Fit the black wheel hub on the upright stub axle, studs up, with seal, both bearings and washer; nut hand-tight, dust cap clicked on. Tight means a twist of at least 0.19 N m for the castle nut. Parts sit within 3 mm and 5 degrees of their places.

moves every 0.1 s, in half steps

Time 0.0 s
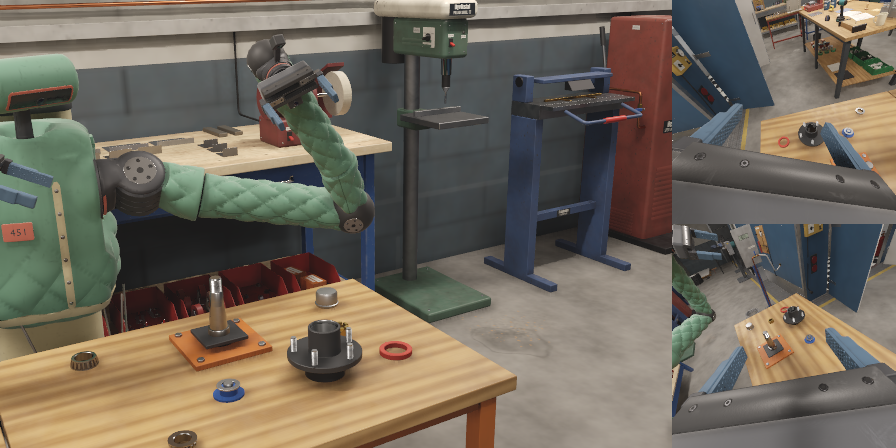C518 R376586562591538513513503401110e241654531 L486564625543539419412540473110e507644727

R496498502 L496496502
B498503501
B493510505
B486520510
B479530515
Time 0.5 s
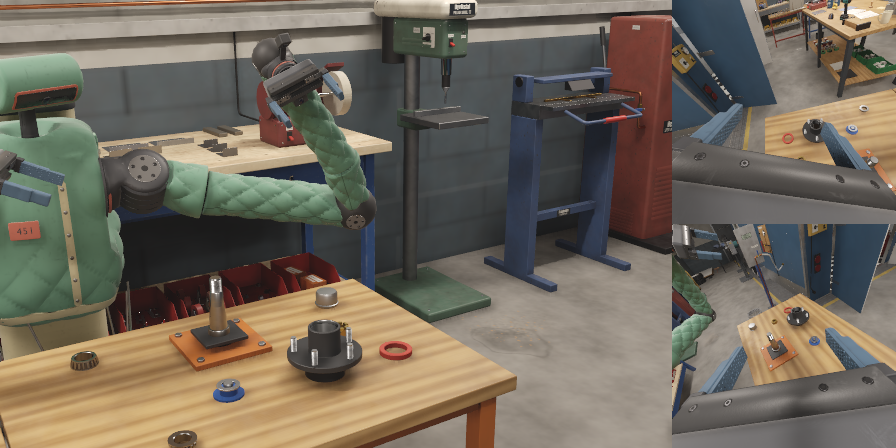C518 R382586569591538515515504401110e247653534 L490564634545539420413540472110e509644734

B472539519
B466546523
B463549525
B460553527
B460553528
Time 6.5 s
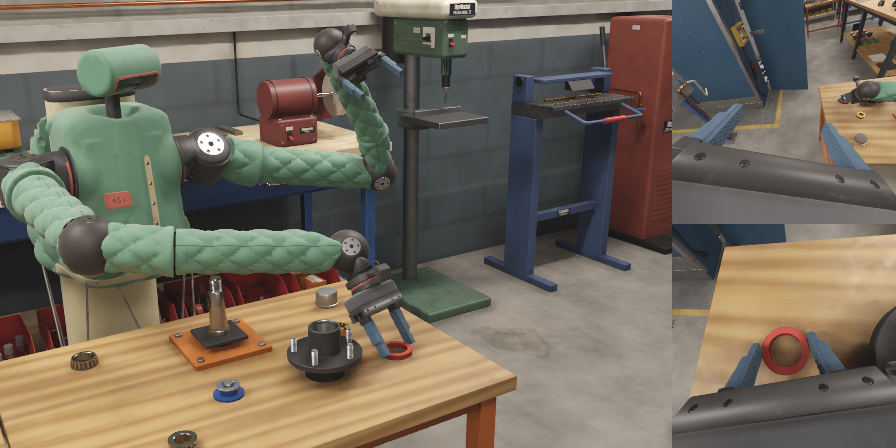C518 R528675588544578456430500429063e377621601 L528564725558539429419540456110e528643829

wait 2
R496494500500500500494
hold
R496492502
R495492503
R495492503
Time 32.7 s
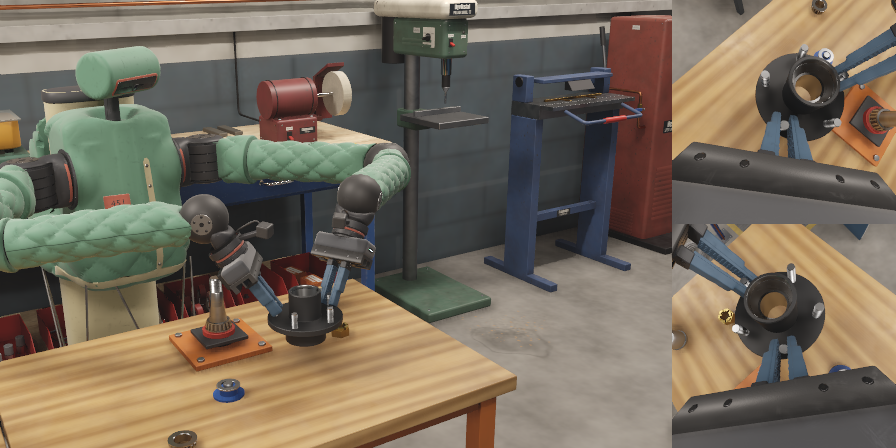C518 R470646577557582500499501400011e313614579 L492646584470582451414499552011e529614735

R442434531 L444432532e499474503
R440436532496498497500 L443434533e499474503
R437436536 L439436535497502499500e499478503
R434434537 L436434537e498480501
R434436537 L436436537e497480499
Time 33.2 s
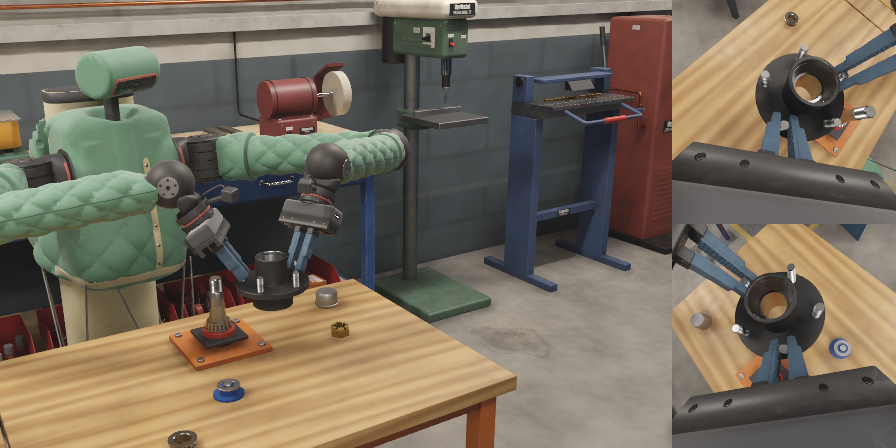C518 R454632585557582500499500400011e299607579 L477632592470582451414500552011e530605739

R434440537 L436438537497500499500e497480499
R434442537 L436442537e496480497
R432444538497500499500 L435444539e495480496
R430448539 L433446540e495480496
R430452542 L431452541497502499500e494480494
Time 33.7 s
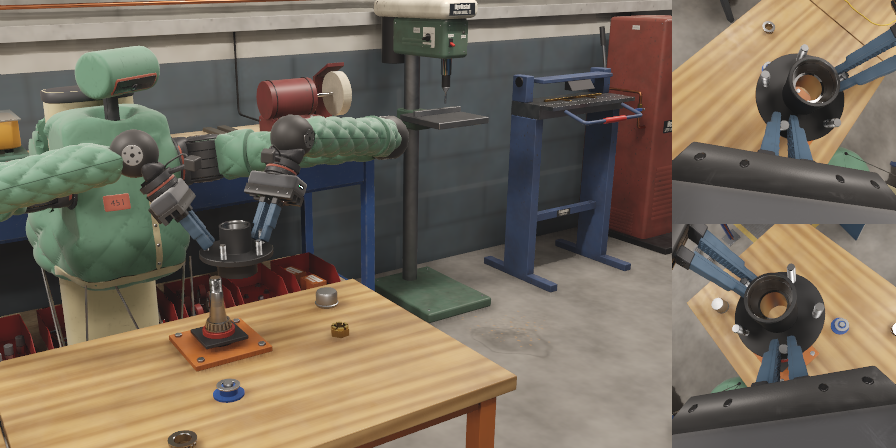C518 R437621595558582499499500400011e284602581 L459620602471582450414500551011e529598741

R434468537 L437468538e495490491
R441488534 L444488535e496496493
R460506523 L461504525
R480516513 L481514515
R492512506 L495512507
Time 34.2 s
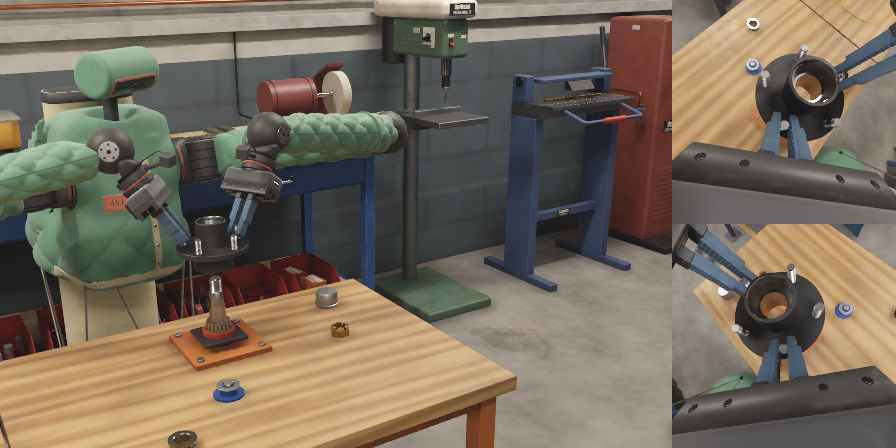C518 R426622600558582499499500400011e273603583 L448622607471582450415501552011e529596742

L500502504
hold
hold
hold
R499490503496498500500 L500490504497500499500
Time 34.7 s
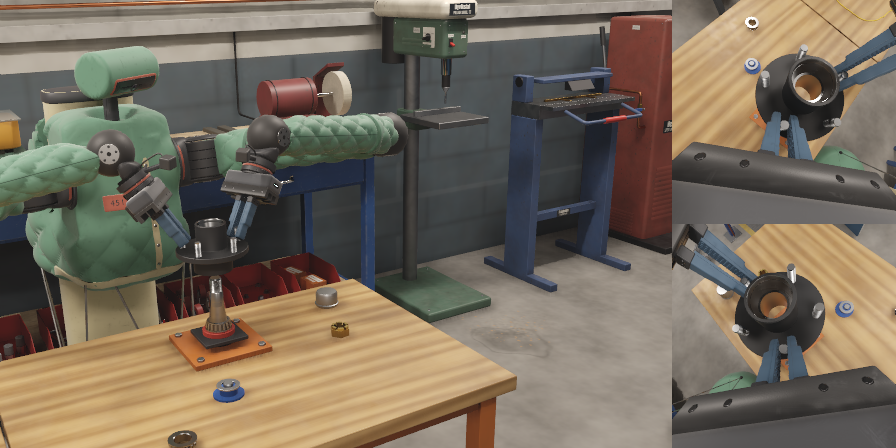C518 R426622600558582499499500400011e272604584 L448622607470582450415501552011e529596742

R500496504 L502496504
R503514505 L505514504
R503536505 L505536504
R500558504e507530496 L503558505
R498570505e503536496 L500570504
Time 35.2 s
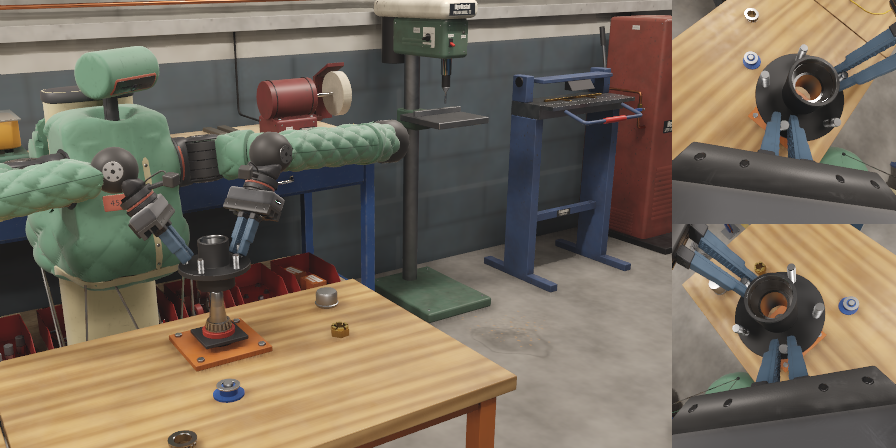C518 R427633600558582499499499400011e272607583 L449633608470581450415501552011e530601743

R498576505e498538496 L500574504
R497572504e501534497 L500572504
R498560505e505532497 L500558504
R498546505e505526497 L500544504
R498530505e508518498 L500528504
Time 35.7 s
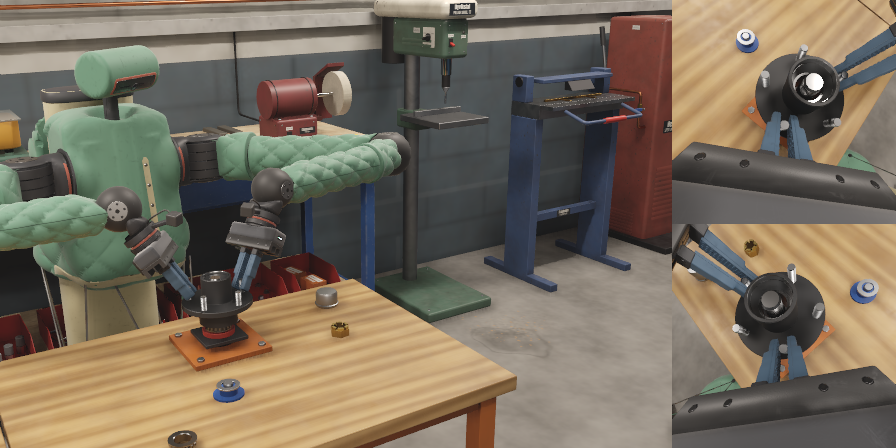C518 R427651601558582499499499400011e270615583 L449651608470581450415501552011e531609743

R497522504 L500522504
R499518503 L500516504e496514488
R499514503 L502514504e497510490
R497506504 L500506504e497510490
Le498512492
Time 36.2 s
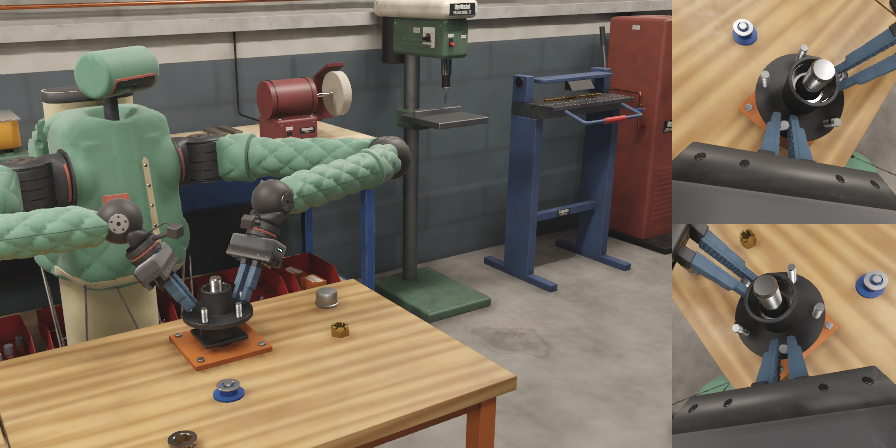C518 R426656601558582499499499400011e270617583 L449656608470581450415501552011e532612743

R499496503 L501494502499500498500
hold
R501500502498500501517 L501500502500500500517
hold
hold
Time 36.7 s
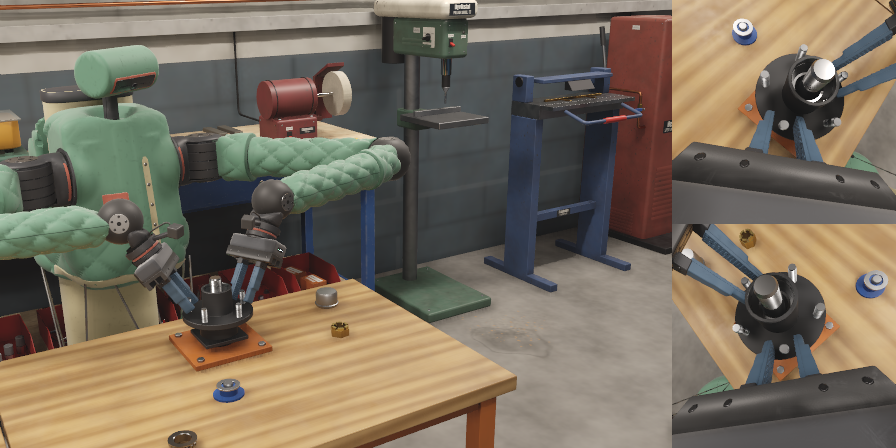C518 R427656601558582499499499400028e270617583 L449656608470581450415501552028e532613743

hold
hold
R499498503 L499498503
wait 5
R504496503 L501496502
hold
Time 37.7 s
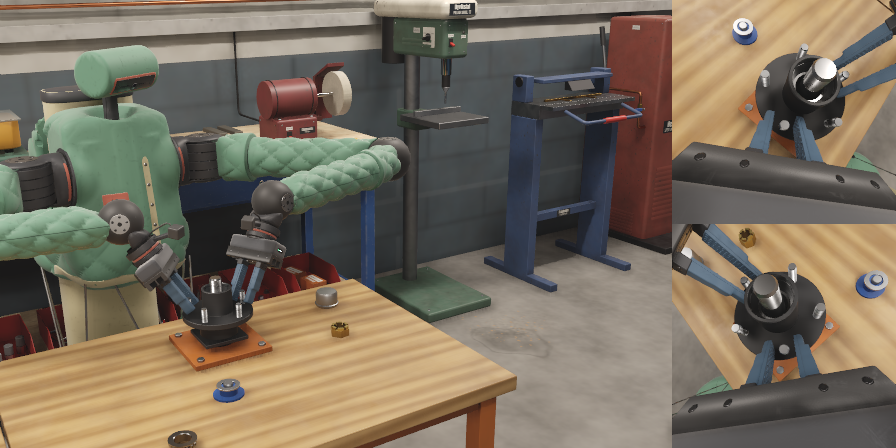C518 R427656601558582498499498400028e271617583 L449656608470581450415501552028e531613743

hold
hold
R499474503 L500472504
R499448503 L500444504500500500504
R500418496500502500500 L504414507e496464497
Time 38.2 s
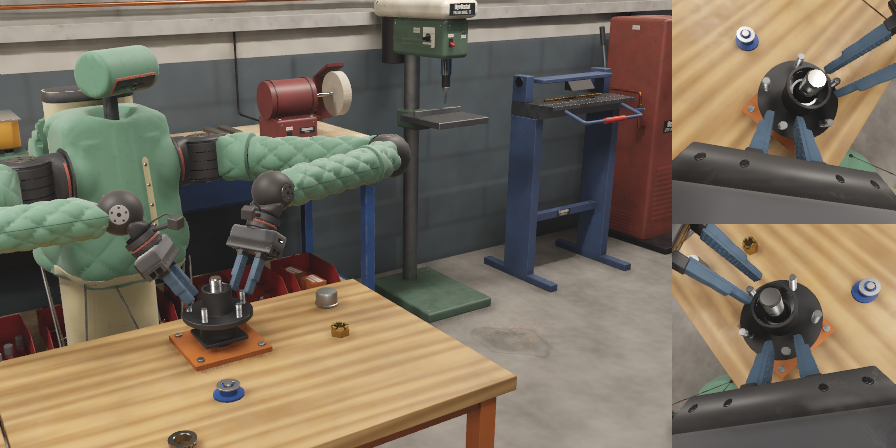C518 R427650601558582498499498400028e271615583 L449649608470581450415501552031e531611743

R502408483500506500505 L509400513500500500510e498460505
R507412458499514498500 L527400533e504462529
R511432431499522498510 L543414554500500500511
R515468408499530498500 L558432571
R515502397499534498505e522500495 L567450580500500500511
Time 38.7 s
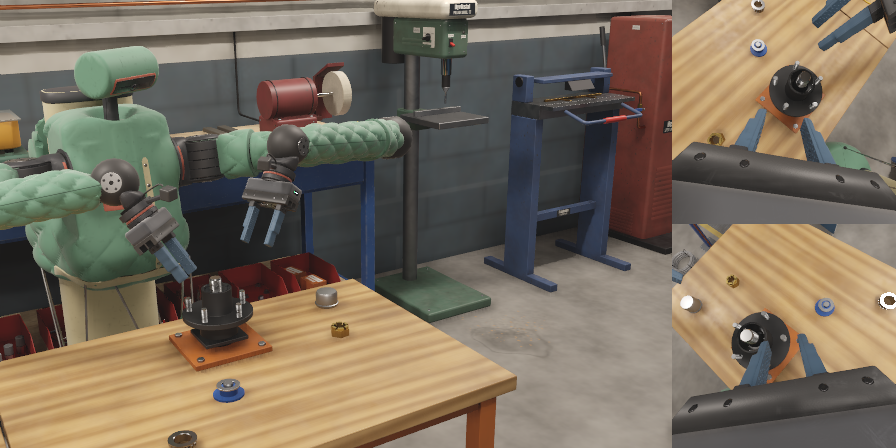C518 R429634584557581488481498402043e273609583 L459628620471581450415501552059e534601755

R516528394499534498500e524508494 L569458583
R514536395499532498505e526514493 L568458586500500500511
R511542397499532498500 L567460584
R509540398499534498505 L567458582500500500512
R511544397499534498500 L569458583
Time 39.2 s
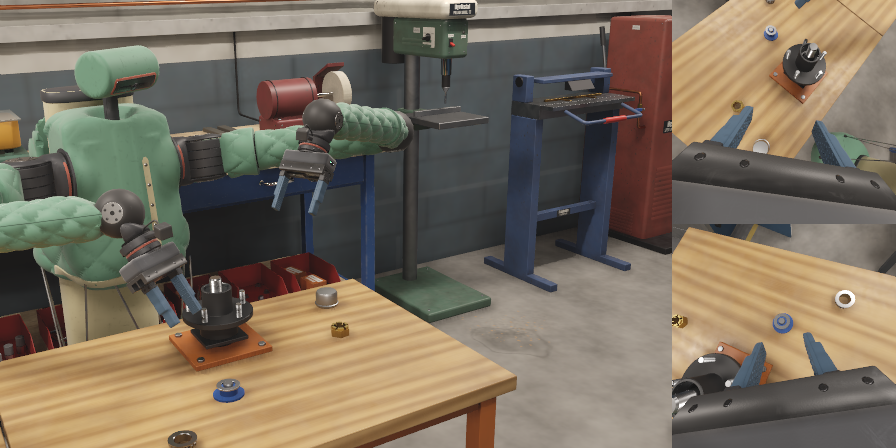C518 R432643559553581473456499410053e278611582 L476619639471581449414501552083e537602782

R513544396499534498505 L568458586502500499511e499504582
R511542397497534499500 L568458586e496504582
R509542398497532499505 L567458582500502500510e493506576
R508544396498532496500 L566458581e492510574
R510542400498532496505 L560462575500500500506e491508564
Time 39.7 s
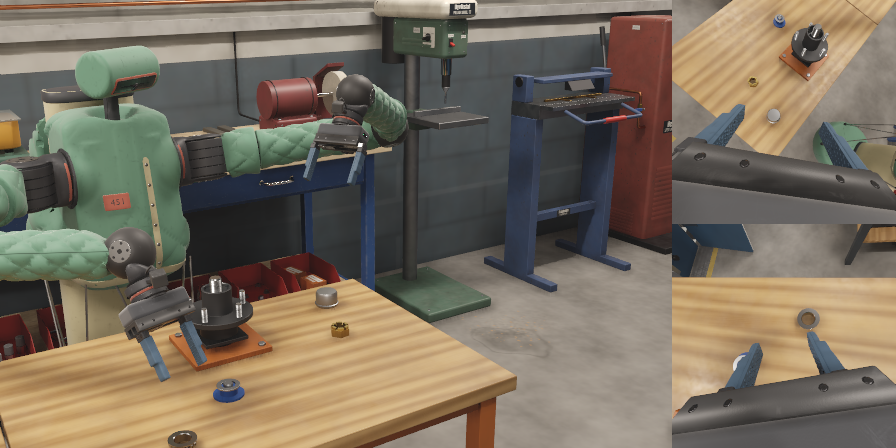C518 R436656529543580458430500429068e287616580 L496608663470581449415502552110e535604806

R507544403499532498500 L549468562
R507546410499530498500 L536476546
R504542430497524499500e554518496 L517484523
R503536451497516499500
R498520476
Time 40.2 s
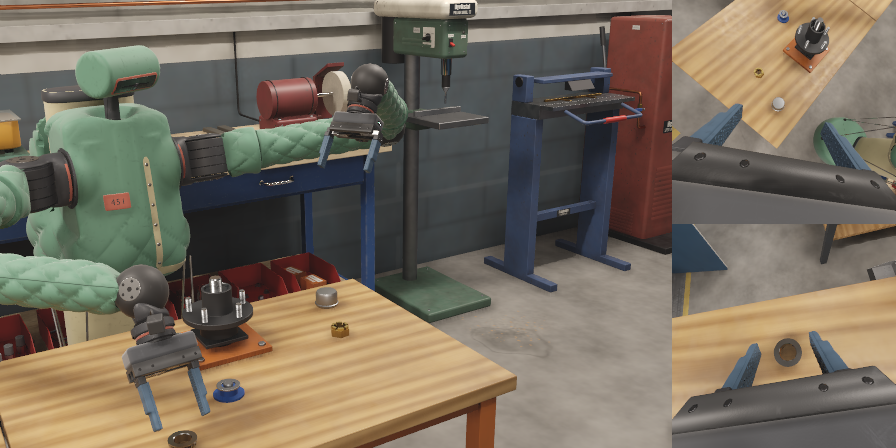C518 R438666511534579449417500444068e298619579 L503604671470581449415501552110e534605816

R497506495500502500505
hold
R499496503500500500497
hold
hold
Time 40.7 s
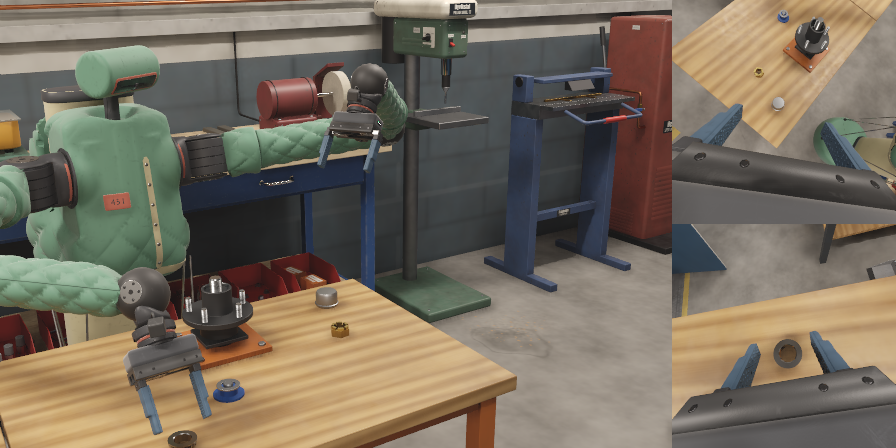C518 R438667510534579449417500445070e299620579 L503604671471581449415501552110e534605816

hold
hold
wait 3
R496498500 L494496501
R495498498
hold
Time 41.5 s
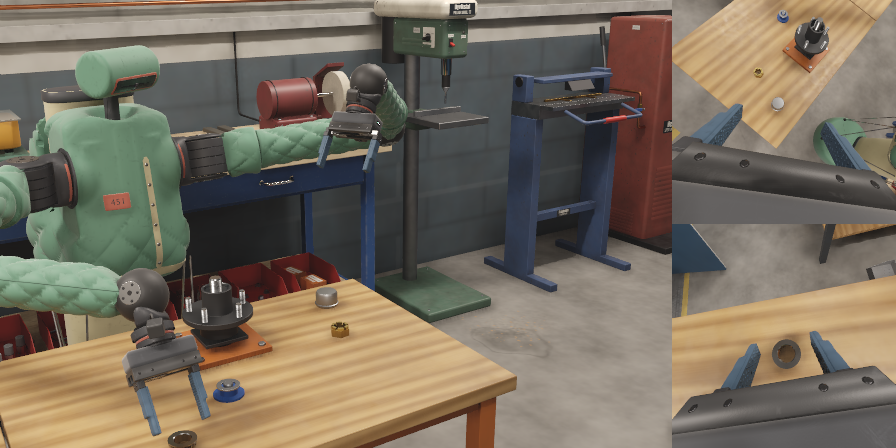C518 R438667510534579449417500445070e299620579 L502604671471581449415501552110e534605816

hold
L497498499
R499500503
R498512505
R498528508
R497532506
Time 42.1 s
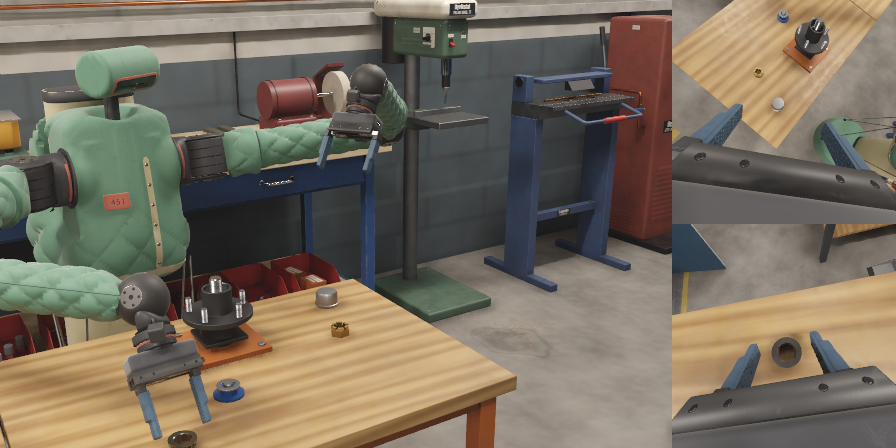C518 R438670511534579449417500445070e299621579 L502604671471581449415501552110e534605816

R497524504
R497512504
L496496502
hold
R498498501499500498471
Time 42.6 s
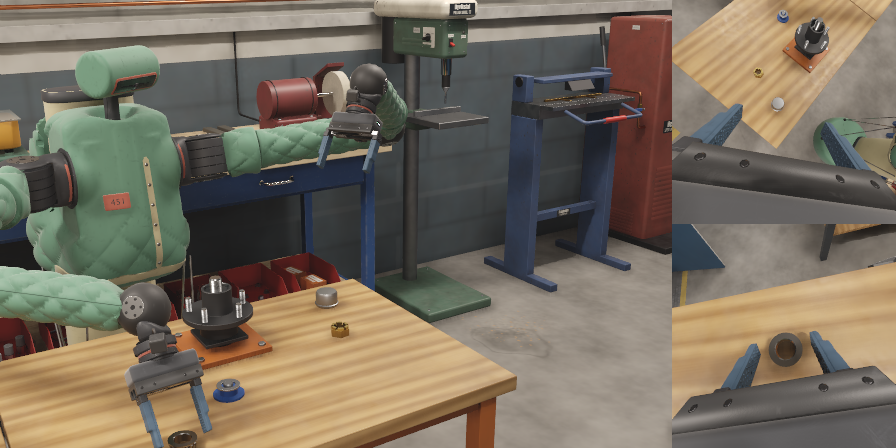C518 R438674511534579449417500445070e299623579 L502604671471581449415501552110e534605816

hold
hold
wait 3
R498496501500500500495
hold
hold
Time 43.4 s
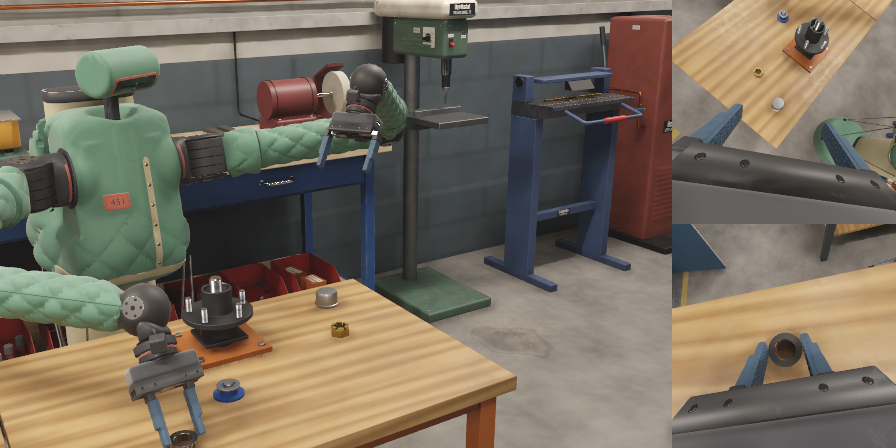C518 R438674511534579449417500445046e299623579 L502604671471581449415501552110e534605816

R498476508
R497454520
R498434544500496500500
R499432566500494500500e494472501
R499432584500492500500
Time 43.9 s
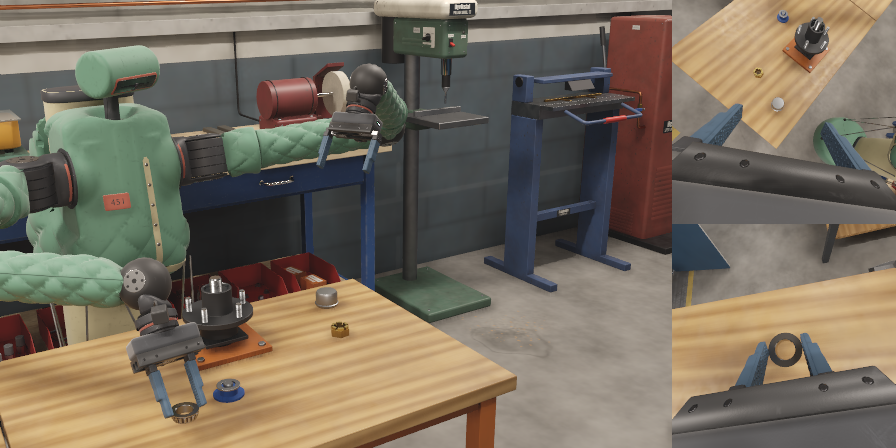C518 R438665518535579449418500443046e296618579 L502604671471581449415501552110e534605816

R500438593500492500500
R500446598503490501500
R501450599503490501500
R501452599500490500500e498482501
R500454602500490500500e503480501
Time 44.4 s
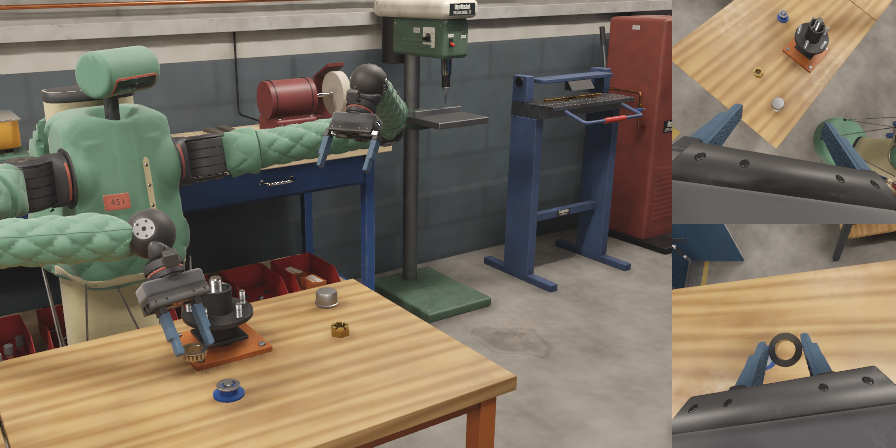C518 R439649544539579452423500436046e291612580 L502604671471581449415501552110e534605816

R500456606500490500500e507482501
R502456606502490499500e507480501
R503458603503490501500
R501458604501490502500
R501462604500490500500
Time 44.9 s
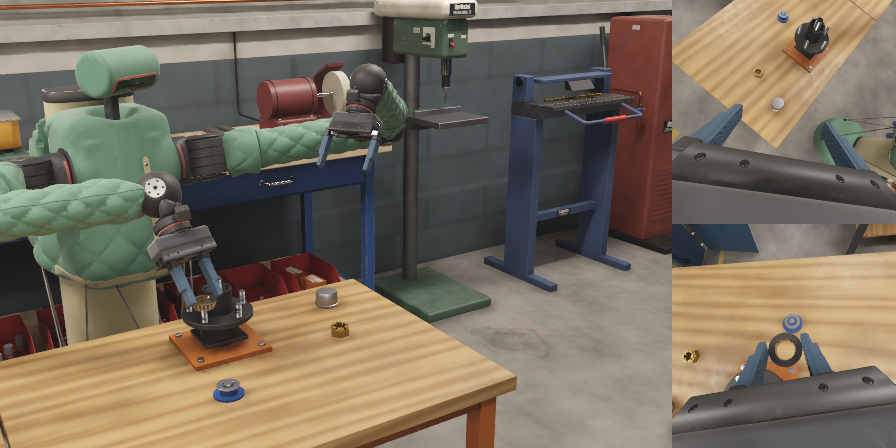C518 R440638572543579456429500430046e291606580 L502604671471581449415501552110e534605816

R501464604502490499500
R501468604502490499500e525484500
R501476599500490500500e527486499
R498496578500492500500e525492500
R498512551e520504499
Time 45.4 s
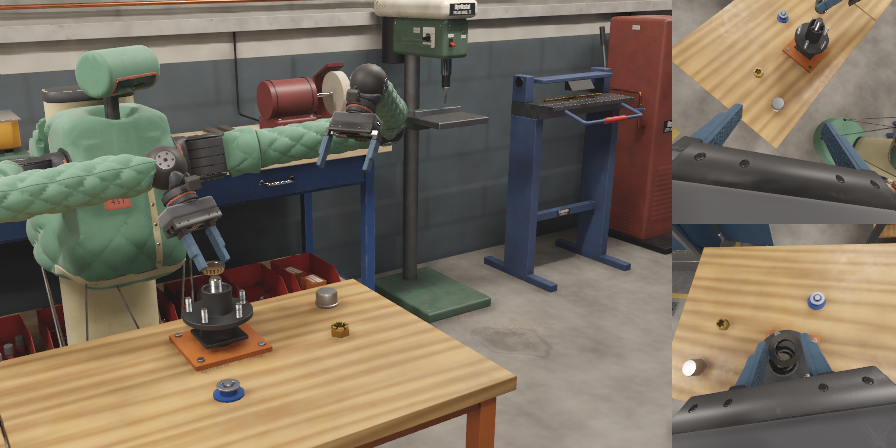C518 R440632597547579460435500424046e295601580 L502604671471581449415501552110e534605815

R497512524e512510498
R498502505500498500500
R498498501
hold
R496498502
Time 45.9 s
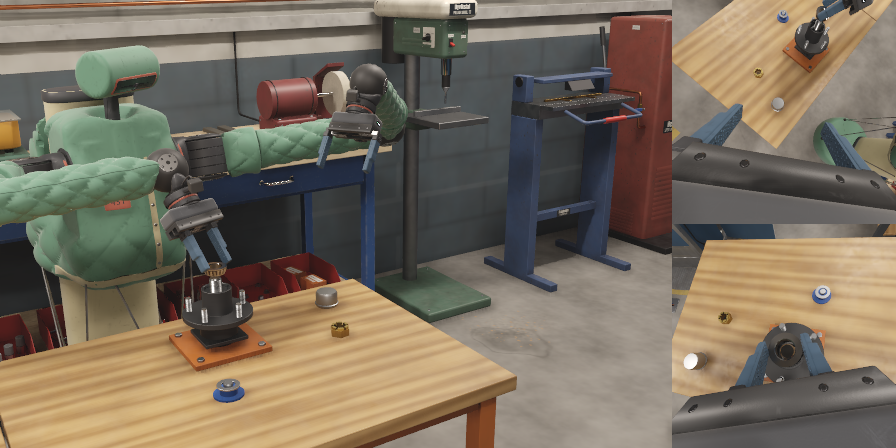C518 R440634600547579460436500423046e296602580 L502604671471581449415501552110e534605815

R496506502
R496516502
R496520500
R496518500
R498518501
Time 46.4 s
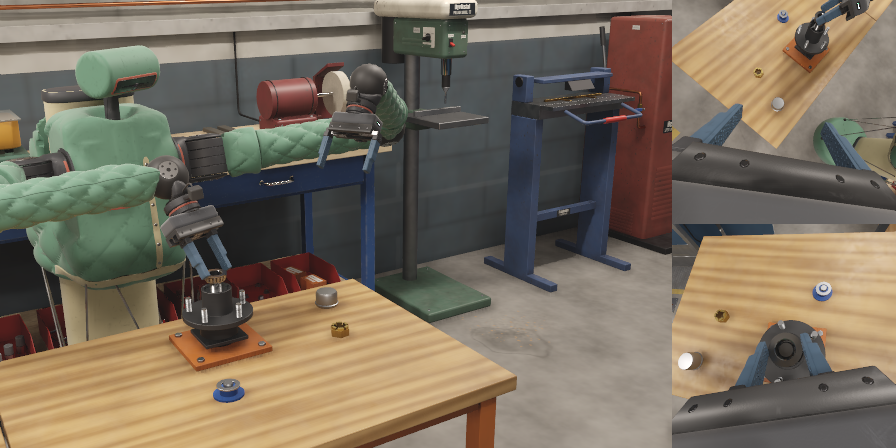C518 R440639600547579460436500423046e295604580 L502604671471581449415501552110e534605815

R498522501
R498522501
R496520500
R496510500
hold
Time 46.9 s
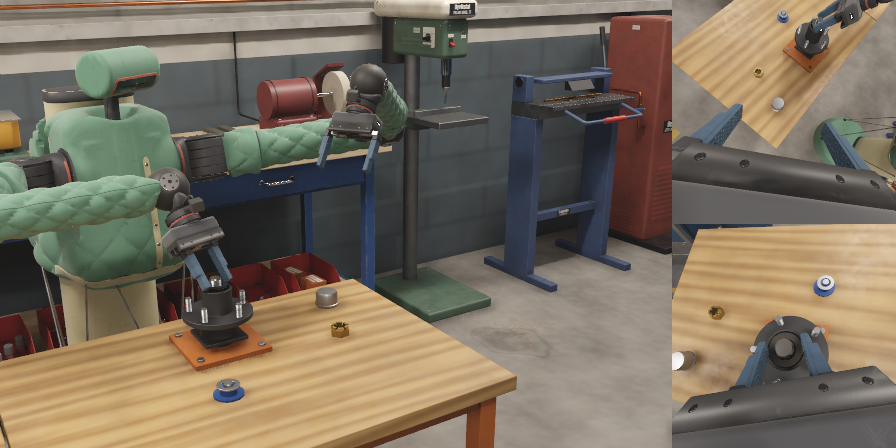C518 R440644600547579460436500423046e295608580 L502604671471581449415501552110e534605815

hold
R498498501500500500514
hold
hold
hold
hold
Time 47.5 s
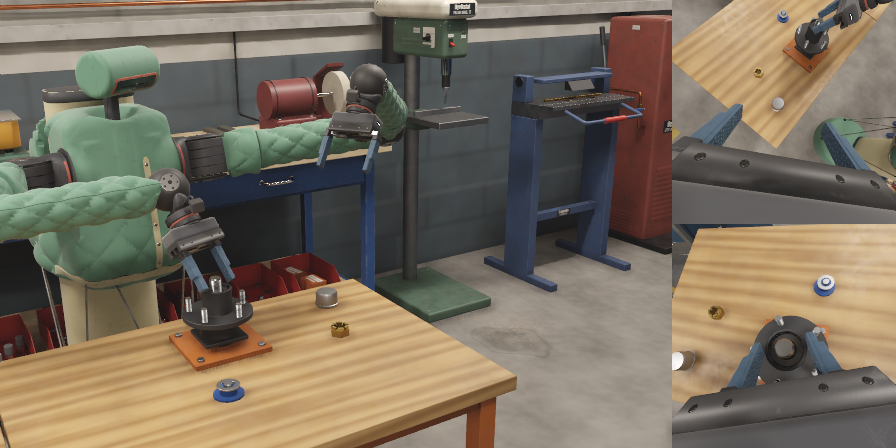C518 R440644600547579460436500423060e296608580 L502604671471581449415501552110e534605815

hold
R499474498
R499452489e505480502
R505446463500504500504e508474502
R513462434501506502500
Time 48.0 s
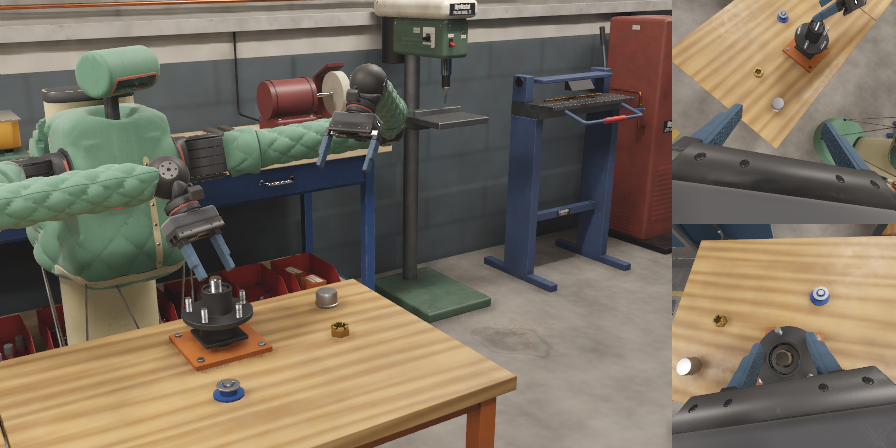C518 R441636595546579460434500425064e295604580 L502604671471581449415501552110e534605815

R517496414503508501500
R520530406502508499500
R517554405500508500500
R517560412500506500500e516532496
R517562416500506500500
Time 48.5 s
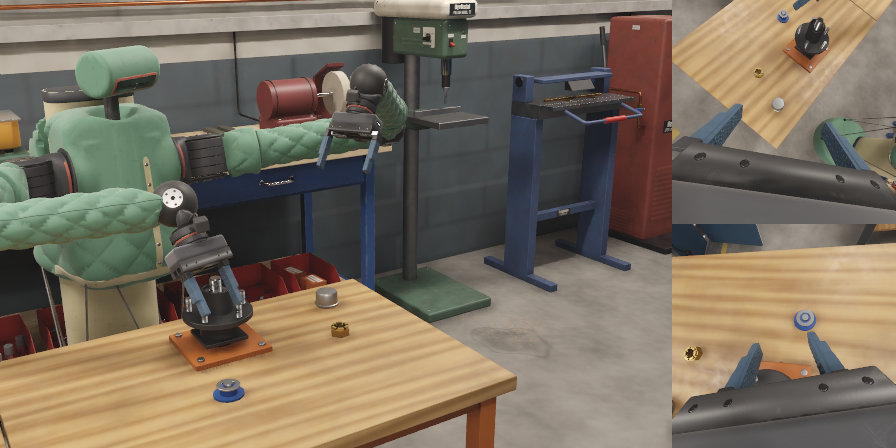C518 R447647570543580458430500429064e297609579 L502604671471581449415501552110e534605815

R518564418500508500500
R516568419498508501500
R514564424497506499500
R510554442499504498500
R505542463e522524499
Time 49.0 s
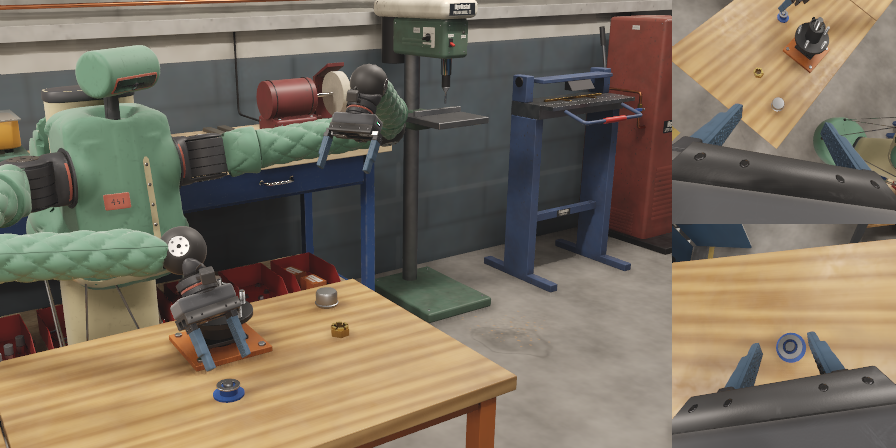C518 R451663552540581456426500433064e302617579 L502604671471581449415501552110e534605815

R502522483500502500500
hold
hold
hold
R498502501499506498500
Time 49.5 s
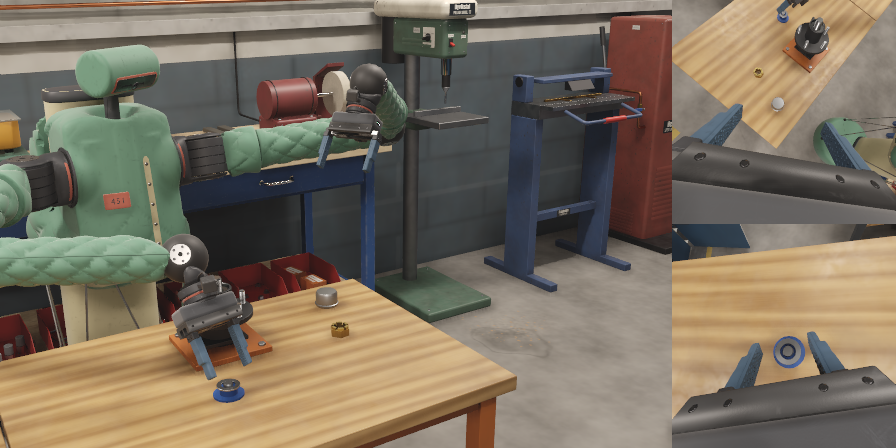C518 R451665551539581456425500434064e303618579 L502604671471581449415501552110e534605816

R497506499499512498500
R496512502500520500500
R494514501500524500500
R495516503500524500500
R496516500500522500500
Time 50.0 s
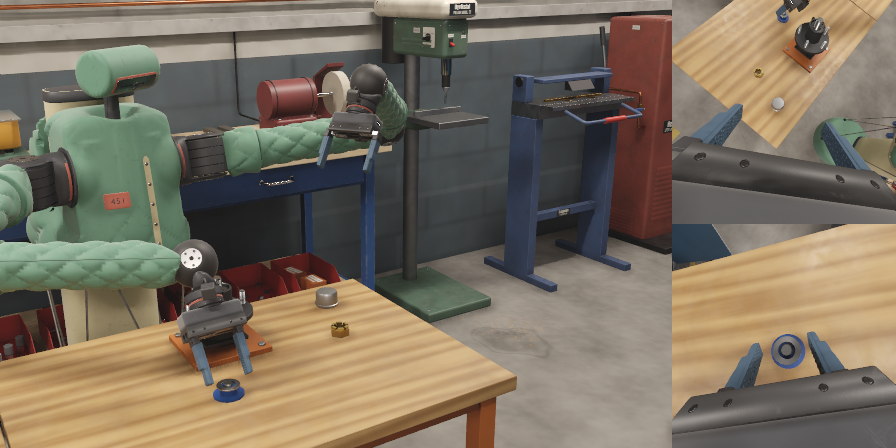C518 R451669551531580449414500448064e306620579 L502604671471581449415501552110e534605816

R496516502500518500500
R496512500500512500500
R496506500
hold
hold
R498496501500500500473
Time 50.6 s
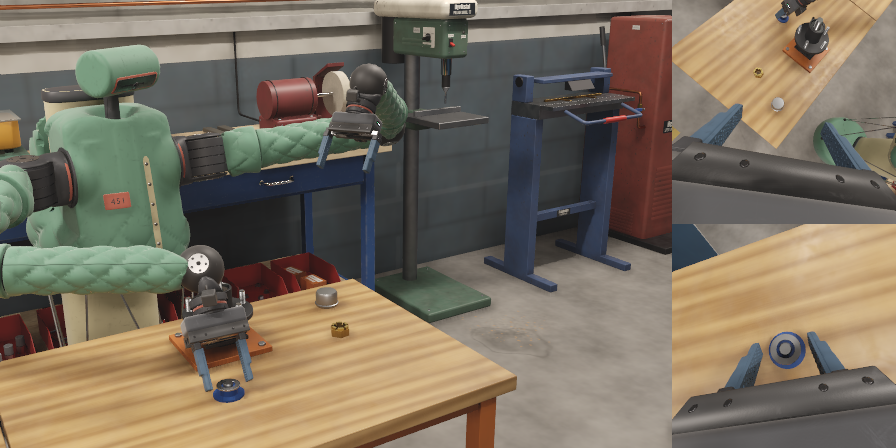C518 R451672551527580447411500455064e309621579 L502604671471581449415501552110e534605816

hold
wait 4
R498496501500500500495
hold
hold
R496498500
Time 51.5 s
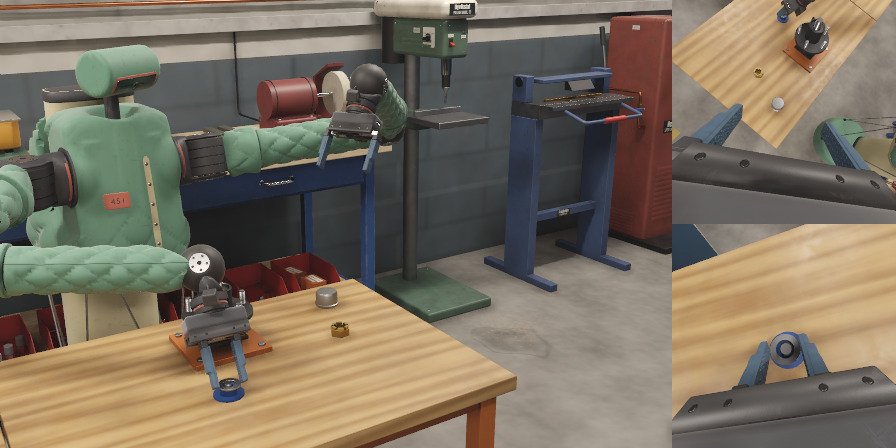C518 R451672551527581447411500455041e309621579 L502604671471581449415501552110e534605816

hold
hold
R498476501e509488500
R497452506500498500500
R493424522500494500500
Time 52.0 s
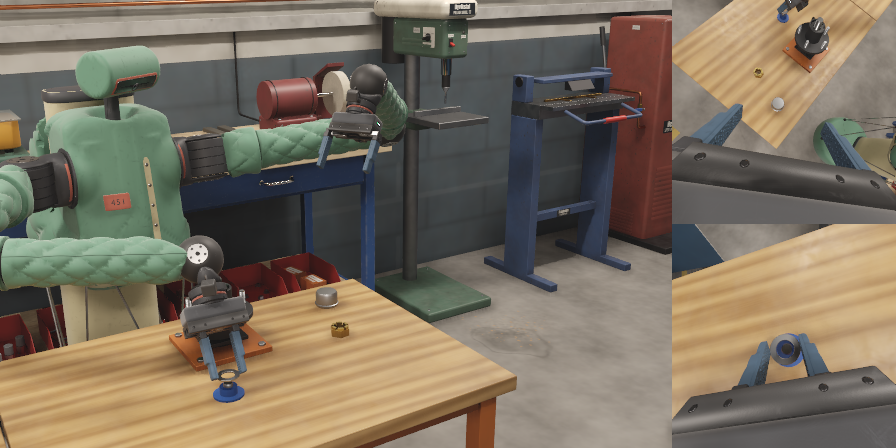C518 R451666552527581447411500454041e309618579 L502604671471581449415501552110e534605815

R489418542500490500500
R485412562499486498500
R481422578500482500500
R479432588500480500500e480470501
R479440593501478502500e480472501
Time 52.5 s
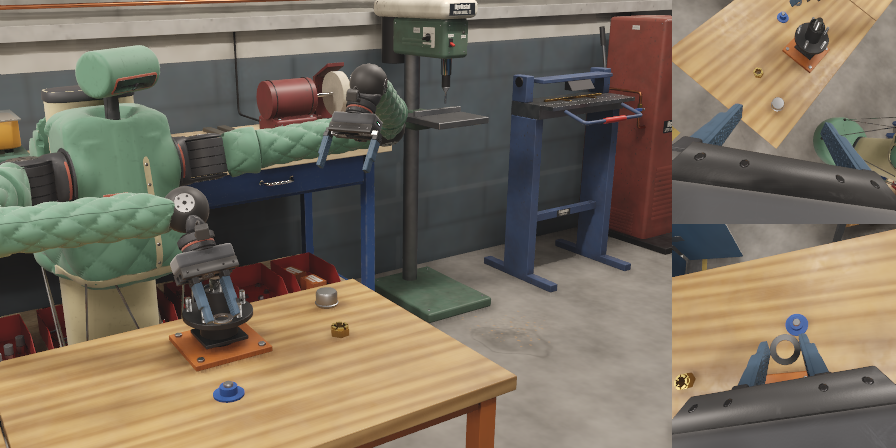C518 R446646570535580451419500441041e303610579 L502604671471581449415501552110e534605815

R479442597501478502500e488476502
R478446600503478501500e485482501
R477452601502476499500e488484502
R477464596500476500500e489490501
R481490576500482500500e496498500
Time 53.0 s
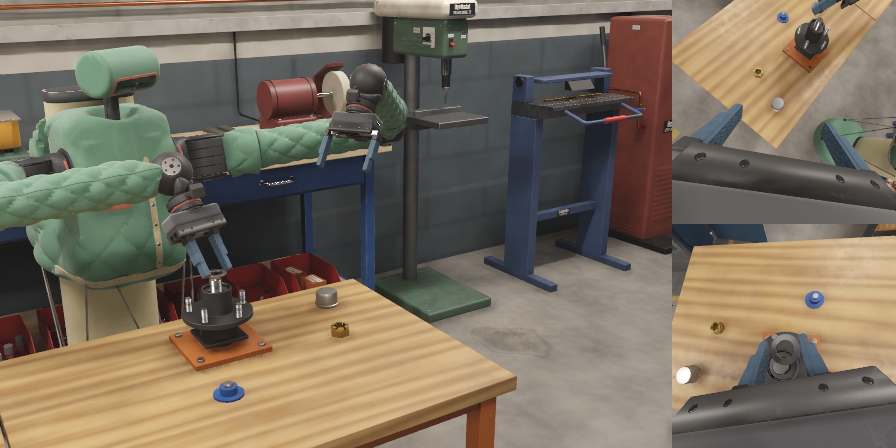C518 R441635595544580459433499426041e297603580 L502604671471581449415501552110e534605815

R488510550502488499500e502512499
R494514523
hold
hold
R496496502
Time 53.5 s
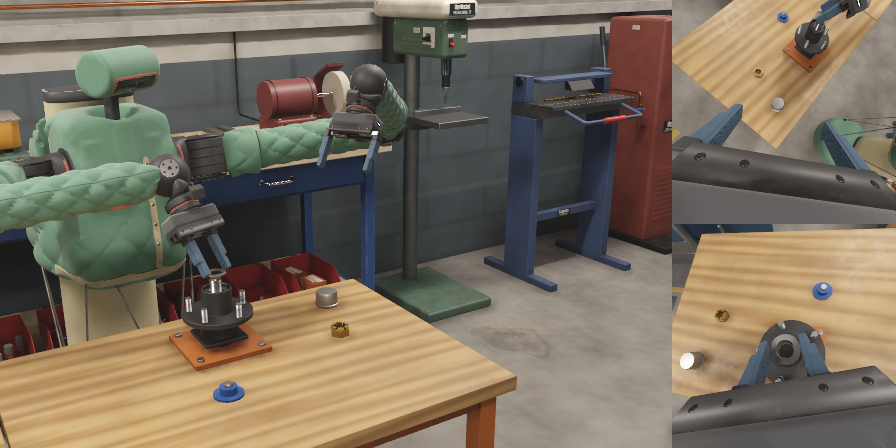C518 R440638600546580462435500424041e296604580 L502604671471581449415501552110e534605815

hold
hold
R498506501
R496516500
R496520500
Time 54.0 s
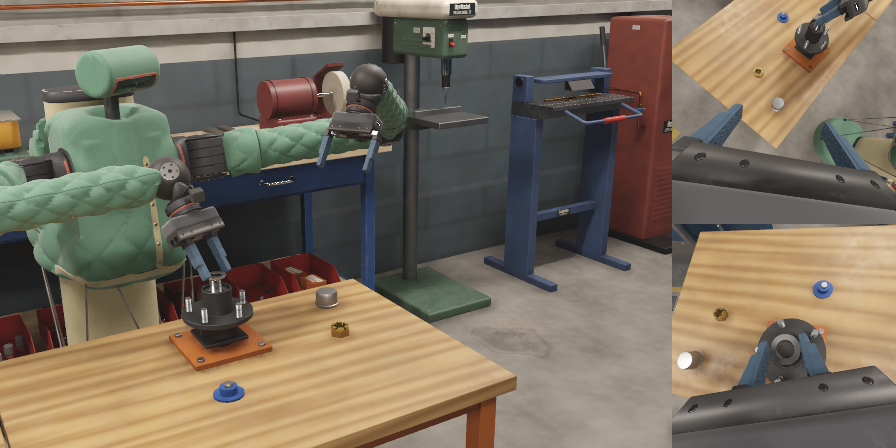C518 R440640600546580462435500424041e296605580 L502604671471581449415501552110e534605815

R497518499
R498518501
R496518502
R496512502
hold
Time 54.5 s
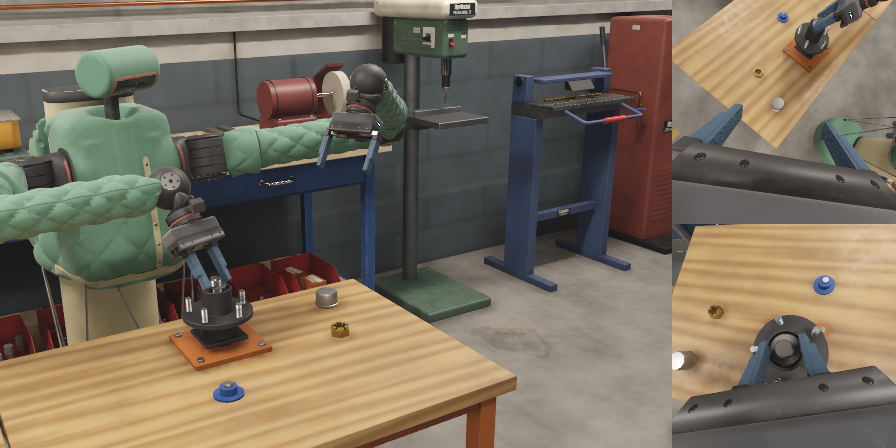C518 R440644600546580462435500424041e296608580 L502604671471581449415501552110e534605815

hold
hold
R498496501500500500515
hold
hold
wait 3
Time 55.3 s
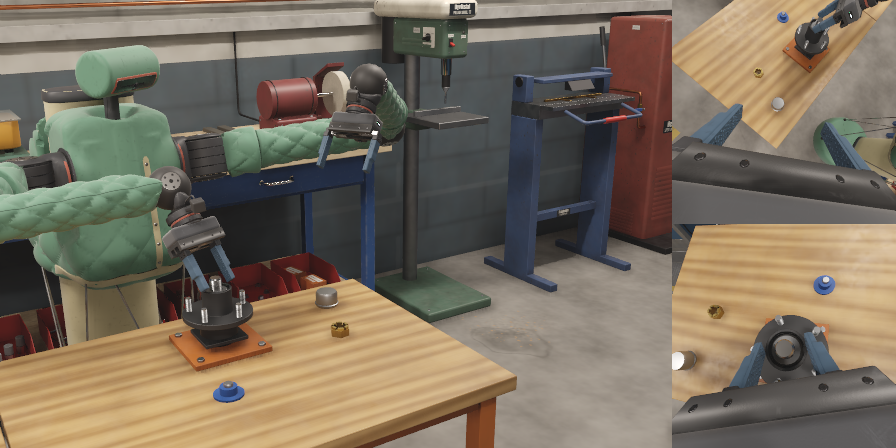C518 R440644600546580462435500424056e296608579 L502604671471581449415501552110e534605815

R498474501500498500500
R503450501499496503500e514478501
R516426505499490507500e529460503
R532422508501482511500e543454504
R545440512500472513500e556468504
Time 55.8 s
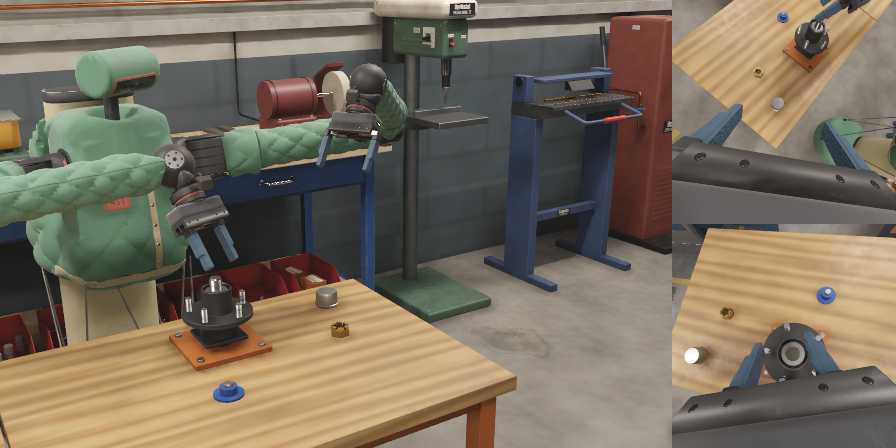C518 R444632601545582465441497419056e301600580 L502604671471581449415501552110e534605815

R550472514501468515500e563486503
R555496514500466518500
R554510512500466518505
R552522513500466518500
R552528513502466517497
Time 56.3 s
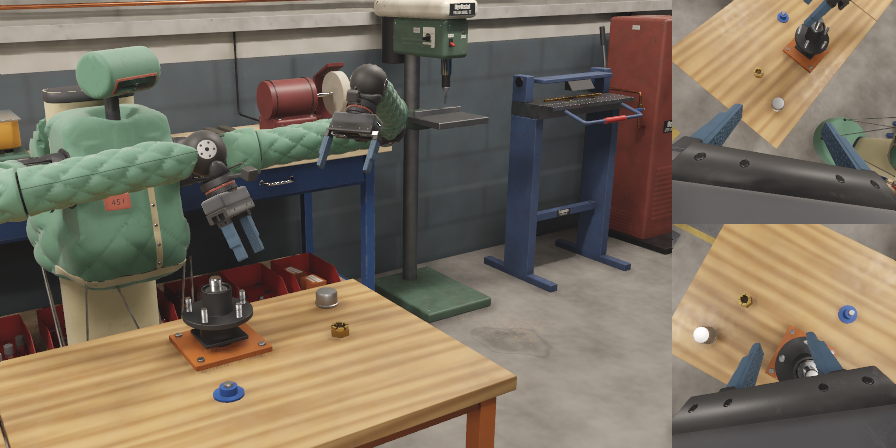C518 R458631604539589478469491405061e316598581 L502604671471581449415501552110e534605815

R553534515500466518500
R553538515500466518500
R553540515500466518500
R554542512500466518500
R552542513500466518500
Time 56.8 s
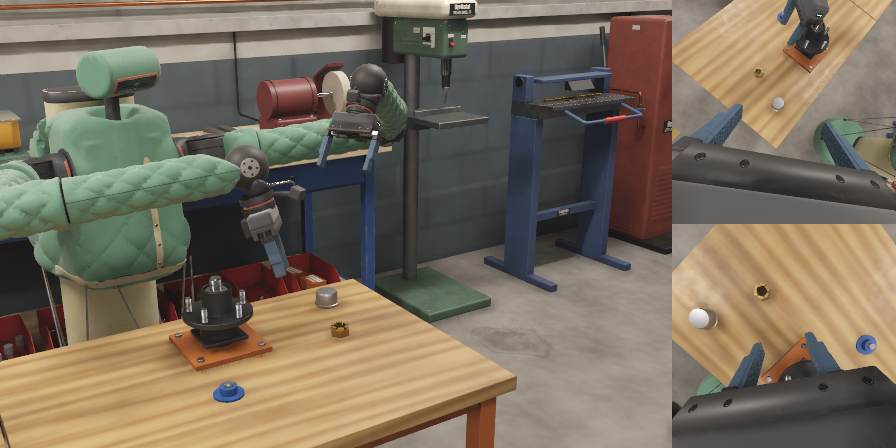C518 R473642607528595490501489401058e335602584 L502604671471581449415501552110e534605815

R552544513500466518500
R551544511500466518504
R551546511500466518500
R551546511502466517500
R551546511500468518500
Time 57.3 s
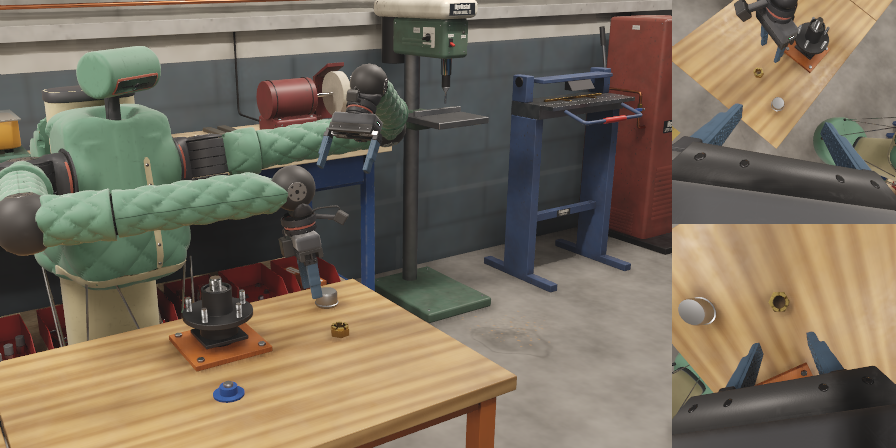C518 R486653610515599497530493405062e355606590 L502604671471581449415501552110e534605815

R550548512500468518500
R547544511500470516500
R538540507499474512500
R525530505499482507503
R510518502500490504500
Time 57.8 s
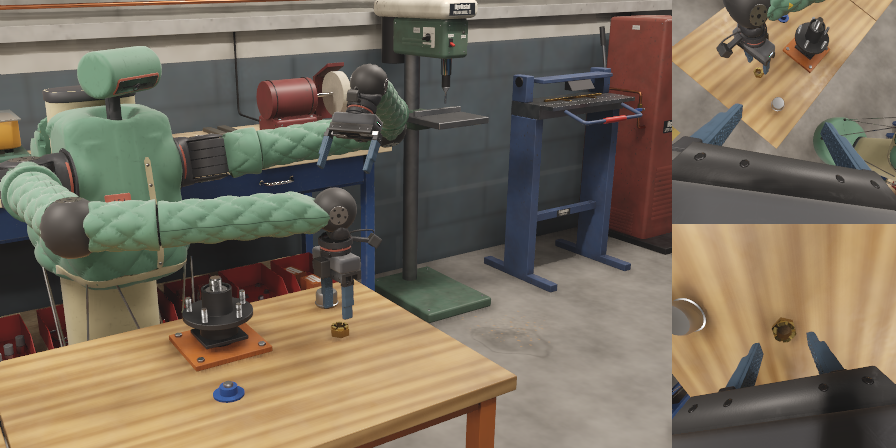C518 R499666612500600500555500417065e372611598 L502604671471581449415501552110e534605815

R501504502500498500495
hold
R496496502500500500500
hold
hold
